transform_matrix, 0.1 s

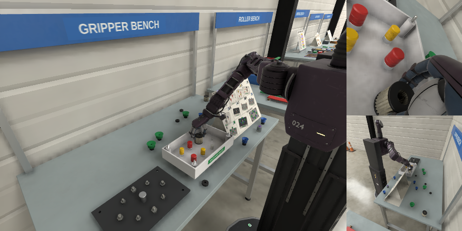R 181 -432 83, 0 0 -100, 97 -25 0, 39, tips 13 13 105, 20 65 105, 5 64 105, -8 36 47, -18 35 42. Base. Camera 691 189 635, -44 -76 -47, -86 51 -3
matrix: 0.246 0.969 0.003 0.181 0.969 -0.246 0.001 -0.432 0.001 0.003 -1.000 0.083; gripper: 0.039; thumb: 0.013 0.013 0.105; index: 0.020 0.065 0.105; middle: 0.005 0.064 0.105; ring: -0.008 0.036 0.047; little: -0.018 0.035 0.042
base: 0.000 0.000 0.000

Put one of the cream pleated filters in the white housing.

matrix: 0.247 0.969 0.004 0.181 0.969 -0.247 0.001 -0.434 0.002 0.004 -1.000 0.095; gripper: 0.046; thumb: 0.013 0.008 0.105; index: 0.020 0.070 0.105; middle: 0.005 0.069 0.105; ring: -0.009 0.035 0.048; little: -0.018 0.034 0.043
